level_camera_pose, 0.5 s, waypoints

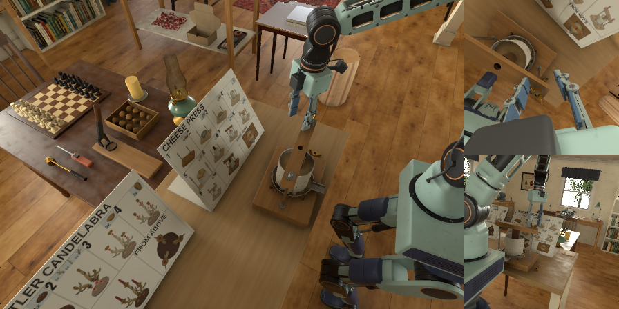R 188 580 566, 0 100 0, -43 0 90, 57. Base. Camera 833, -3 80 59, 100 3 0
R547645392500600500457500590057 B500500500

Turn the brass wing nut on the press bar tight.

R551645404499600500457499590056
